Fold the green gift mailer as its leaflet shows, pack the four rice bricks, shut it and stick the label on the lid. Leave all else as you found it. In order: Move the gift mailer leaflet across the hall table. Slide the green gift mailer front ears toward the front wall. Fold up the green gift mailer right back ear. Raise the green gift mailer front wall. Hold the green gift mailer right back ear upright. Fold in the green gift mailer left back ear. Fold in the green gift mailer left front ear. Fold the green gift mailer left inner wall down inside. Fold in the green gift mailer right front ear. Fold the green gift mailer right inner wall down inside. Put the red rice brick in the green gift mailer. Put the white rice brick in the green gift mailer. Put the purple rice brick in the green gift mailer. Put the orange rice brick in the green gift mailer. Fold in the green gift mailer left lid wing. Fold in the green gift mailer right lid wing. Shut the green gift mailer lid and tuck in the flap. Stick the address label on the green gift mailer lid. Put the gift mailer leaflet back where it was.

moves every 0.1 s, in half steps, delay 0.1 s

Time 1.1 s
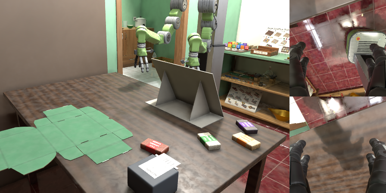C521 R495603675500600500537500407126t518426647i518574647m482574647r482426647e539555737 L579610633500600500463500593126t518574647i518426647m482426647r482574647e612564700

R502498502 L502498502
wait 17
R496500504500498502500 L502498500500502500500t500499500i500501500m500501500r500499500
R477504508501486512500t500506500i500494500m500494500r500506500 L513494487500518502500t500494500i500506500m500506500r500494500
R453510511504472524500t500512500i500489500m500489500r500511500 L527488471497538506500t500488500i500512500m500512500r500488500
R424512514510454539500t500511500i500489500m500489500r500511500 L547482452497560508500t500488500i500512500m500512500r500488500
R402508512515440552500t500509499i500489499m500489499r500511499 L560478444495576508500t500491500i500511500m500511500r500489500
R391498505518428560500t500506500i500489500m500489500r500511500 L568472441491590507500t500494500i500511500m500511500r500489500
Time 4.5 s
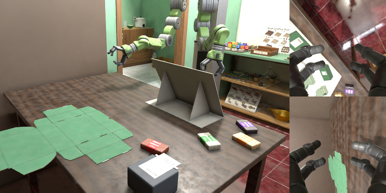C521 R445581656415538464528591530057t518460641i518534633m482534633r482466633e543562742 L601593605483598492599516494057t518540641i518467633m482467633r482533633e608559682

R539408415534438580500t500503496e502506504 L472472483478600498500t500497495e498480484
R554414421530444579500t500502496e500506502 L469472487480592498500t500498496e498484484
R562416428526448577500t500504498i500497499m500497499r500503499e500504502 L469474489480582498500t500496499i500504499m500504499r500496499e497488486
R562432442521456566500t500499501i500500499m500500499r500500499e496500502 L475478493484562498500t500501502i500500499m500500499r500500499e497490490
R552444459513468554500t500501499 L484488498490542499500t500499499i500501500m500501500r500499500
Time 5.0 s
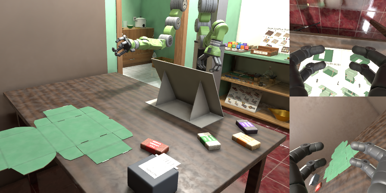C521 R457557632433497425442566549047t518468632i518531631m482531631r482469631e543562743 L593586599478597491556505417047t518532633i518470631m482470631r482531631e607554677

R548454467510474545500i500501500m500501500r500499500 L490490499494528499500t500499497i500498500m500498500r500502500
R552458467510472545500 L490492499494524501500
R574448463514464558500e492444495 L494492499494516501500r500501500
R597448457515458574500
R613444457513456586500
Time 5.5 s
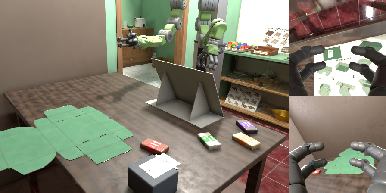C521 R473544622460480410410526535047t518468631i518531630m482531630r482468630e542552741 L590584599476597490537500407047t518531631i518468630m482468630r482532630e607554676

R620448466509456591500
R623456478507456595500
R626462489502454597500
R623472500498454596500 L502498504
R616482510494454596500
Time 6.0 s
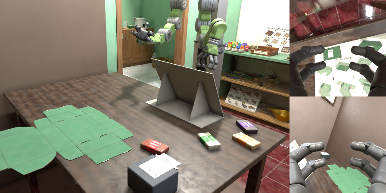C521 R501533615509475404411455503047t518468631i518531630m482531630r482468630e540550739 L590584599476597490537500407047t518531630i518468630m482468630r482532630e607554676

R604494521490454596500
R596502530488452595500
R583514538486452595500
R568520545484450595500
R549526551483448593500
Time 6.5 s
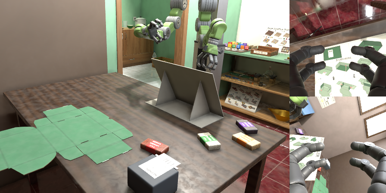C521 R528534621558497419476404486047t518468631i518531630m482531630r482468630e537545734 L590584599476597490537500407047t518531630i518468630m482468630r482532630e607554676

R533528556481446593500
R512534560481444591500
R496532562481442589500
R476530560484444583500
R464526555486446577500
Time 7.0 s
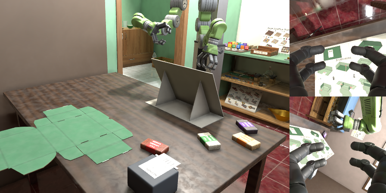C521 R535544635575541447553416511047t518468631i518531630m482531630r482468630e532537729 L590584599476597490537500407047t518531630i518468630m482468630r482532630e607554676

R459518546491454565500
R464510537495464550500
R478504522497478530500
hold
hold
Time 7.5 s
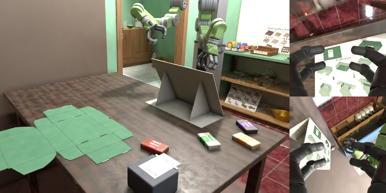C521 R526549646562571467578452541047t518468631i518531630m482531630r482468630e530530726 L590584599476597490537500407047t518531630i518468630m482468630r482532630e607554676

hold
hold
R502498504
R503496506 L502496504
hold
hold
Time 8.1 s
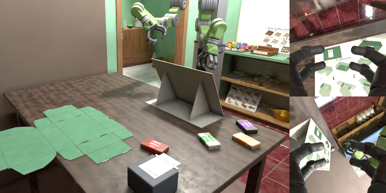C521 R526549646561572467578453541047t518468631i518531630m482531630r482468630e530530726 L590584599476597490537500407047t518531630i518468630m482468630r482532630e607554676

hold
hold
B503504502
L502498504 B508512505
B514522509
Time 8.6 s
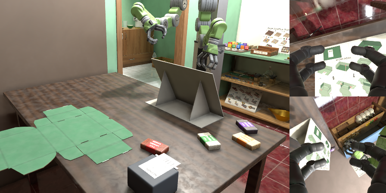C521 R526549646561572467578453542047t518468631i518531630m482531630r482468630e530530725 L590583598476597490537500407047t518531630i518468630m482468630r482532630e607554676

B520531512
B526540516
B530547519
B533553521
B535557523
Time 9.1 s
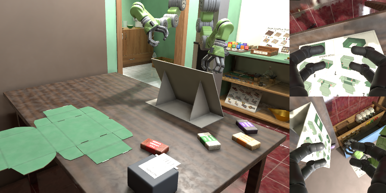C521 R527549619563572471575453546047t518468631i518531630m482531630r482468630e528530702 L594584576477597489542500409047t518531630i518468630m482468630r482532630e607554656

B537559524
B537560524
R502498504 B537559523
B535556522
B532551521
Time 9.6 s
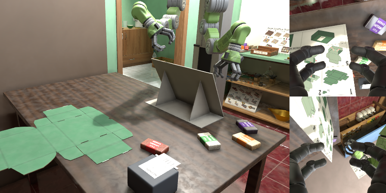C521 R533549577565572476571453552047t518468631i518531630m482531630r482468630e526530661 L603584540477597487550500413047t518531630i518468630m482468630r482532630e609554622

L501496506500500500500 B528545518
B524538515
B519529512
L499496506 B513520509
B507510504
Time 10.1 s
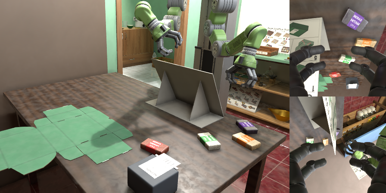C521 R539549550566572480568453556047t518468631i518531630m482531630r482468630e527530631 L611584516478597486554500416047t518531630i518468630m482468630r482532630e612553597

hold
hold
hold
hold
hold
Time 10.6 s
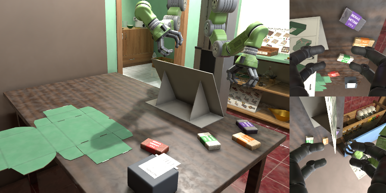C521 R538549549566572480568453556047t518468631i518531630m482531630r482468630e527530628 L611583516478597486555500416047t518531630i518468630m482468630r482532630e612553594

hold
hold
hold
hold
hold
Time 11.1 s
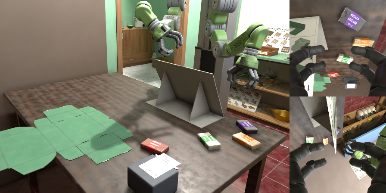C521 R539549548566572480568453556047t518468631i518531630m482531630r482468630e527530628 L611584515478597486555500416047t518531630i518468630m482468630r482532630e612553594

R508524505
R514552505e510544505
R519576510500498500500e513556513
R521578512
R520566516
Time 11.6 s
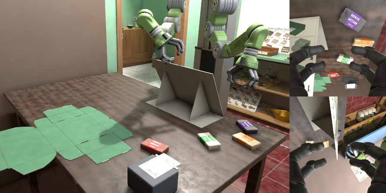C521 R541560550567572481568453556047t518468631i518531630m482531630r482468630e529537629 L611584515478597486555500416047t518531630i518468630m482468630r482532630e612554594

R520556520
R522546520
R520542518
R513526511
R505510507
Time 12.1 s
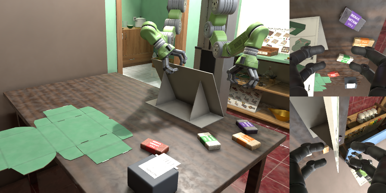C521 R546574553566572481568453556047t518468631i518531630m482531630r482468630e533547635 L611584515478597486555500416047t518531630i518468630m482468630r482532630e612554593

hold
hold
Rt500502499i500497500m500497500r500503500
Rt500504499i500495500m500495500r500505500
Rt500504500
Rt500506500i500495500m500495500r500505500
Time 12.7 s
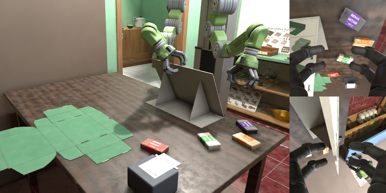C521 R547574554566572481568453556040t518472630i518528630m482528630r482472630e533548635 L611584515478597486555500416047t518531630i518468630m482468630r482532630e612554593

Ri500495500m500495500r500505500
Ri500495500m500495500r500505500
Rt500502500i500495500m500495500r500505500
Rt500502500i500495500m500495500r500505500
Rt500503500i500495500m500495500r500505500
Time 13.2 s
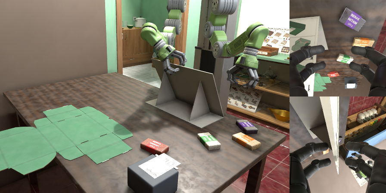C521 R547574554566572481568453556029t518476630i518522630m482522630r482478630e533548635 L611584515478597486555500416047t518531630i518468630m482468630r482532630e612554593

Rt500503500i500495500m500495500r500505500
Rt500504500i500495500m500495500r500505500
Rt500504500i500495500m500495500r500505500
Rt500504500i500495500m500495500r500505500
Rt500504500i500495500m500495500r500505500
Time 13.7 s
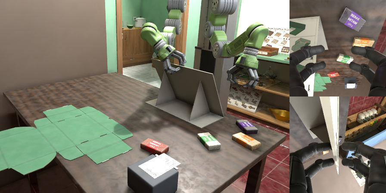C521 R547574554566572481568453556017t518482630i518514630m482514630r482486630e533548635 L611584515478597486555500416047t518531630i518468630m482468630r482532630e612554593

Rt500504500i500495500m500495500r500505500
Rt500504500i500495500m500495500r500505500
Rt500504500i500495500m500495500r500505500
Rt500505500i500495500m500495500r500499500
Rt500505500i500499500m500496500r500499500
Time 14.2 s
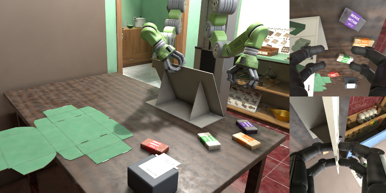C521 R547574554566572481568453556004t518488631i518508631m482508631r482491631e533548635 L611584515478597486555500416047t518531630i518468630m482468630r482532630e612554593

Rt500505500i500501500m500501500
Rt500500499i500499499m500499499r500501499
Rt500506495i500488493m500489493r500512493
Rt500512491i500479485m500479485r500521486
Rt500516488i500474479m500474479r500526480
hold
Ri500475480
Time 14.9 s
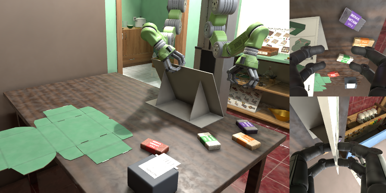C521 R547574554567572481568452556000t518492630i518506630m482505630r482491630e533548635 L611584515478597486555500416047t518531630i518468630m482468630r482532630e612554593

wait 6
R500494504
R500478504
R498458504
R491446505
R481448510500504500500
R454462521500510500500
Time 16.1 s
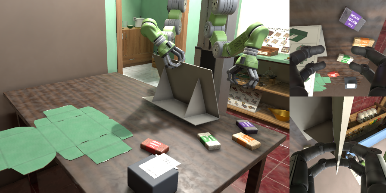C521 R546568554566572480568453556000t518492630i518505631m482505630r482491630e532545635 L611584515478597486555500416047t518531630i518468630m482468630r482532630e612554593

R426478533500516500500
R405488543500520500500
R399492544500522500500
R397494544500524498500
R397496544500524500500
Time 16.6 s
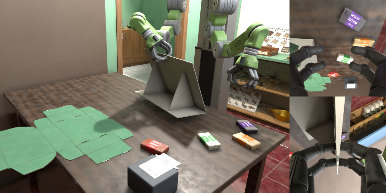C521 R527562561562572471576454546000t518492630i518505631m482505630r482491630e525545641 L611584515478597486555500416047t518531630i518468630m482468630r482532630e612554593

R401496546502522500500
R400494550502522500500
R402496552500524500500e463504532 Le500498498
R404498557500526500500e466506535
R404496559500526500500e468502535
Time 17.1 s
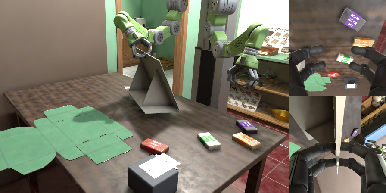C521 R498562573554572457584453527000t518492630i518505631m482505630r482491630e514545652 L611584515478597486555500416047t518531630i518468630m482468630r482532630e612554593

R405496561500524500500e468496535
R409498565500524500500e470498535
R411498567500526500500e470500537
R413498570500526500500
R414498572502526500500
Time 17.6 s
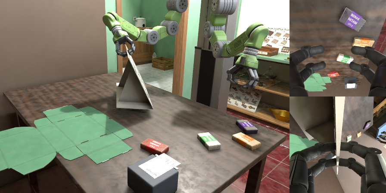C521 R476562587544572447588453510000t518492630i518505631m482505630r482491630e508545660 L611584515478597486555500416047t518531630i518468630m482468630r482532630e612554593

R418496574502526500500
R420496576500528500500
R424498579500528500500
R430498577500526500500
R440498572500522500500
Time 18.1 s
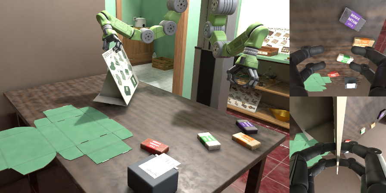C521 R454562605531572438588453489000t518492630i518505631m482505630r482491630e502545670 L611584515478597486555500416047t518531630i518468630m482468630r482532630e612554593

R449498565500520500500
R451498567500522500500
R448498577500524500500
R445498587500526500500
R444500593502526500500
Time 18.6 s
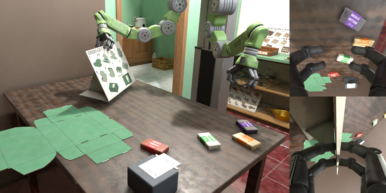C521 R439562623518572433584453472000t518492630i518505631m482505630r482491630e498544679 L611584515478597486555500416047t518531630i518468630m482468630r482532630e612554593

R446500593502526500500
R453500592500526500500
R457502592500526500500
R461502593500526500500
R463502593500526502500
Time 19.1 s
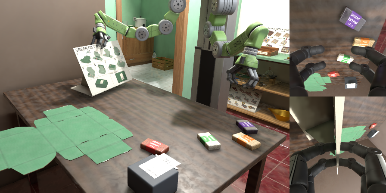C521 R425563646503572431575453454000t518492630i518505631m482505630r482491630e496544690 L610584515478597486555500416047t518531630i518468630m482468630r482532630e612554593

R463504593500526500500
R465506585500522500500
R471508571502520500500
R483522547502514500500
R494528521
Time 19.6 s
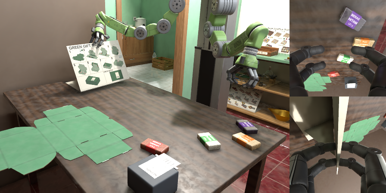C521 R414565668489572432564453439000t518492630i518505631m482505630r482491630e494543700 L610584515478597486555500416047t518531630i518468630m482468630r482532630e612554593

R501522506
hold
hold
hold
hold
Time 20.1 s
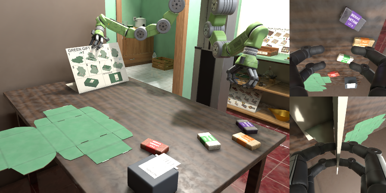C521 R413569671486573433562453437000t518492630i518505631m482505630r482491630e495544701 L610584515478597486555500416047t518531630i518468630m482468630r482532630e612554593

hold
R504496496
hold
R504496498498500500500
hold
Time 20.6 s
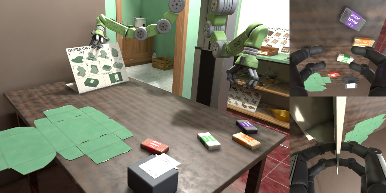C521 R413569670486573433562453437000t518492630i518505631m482505630r482491630e495545700 L610584515478597486555500416047t518531630i518468630m482468630r482532630e612554593

hold
R502508500
R502518500
R502522500
R502520500
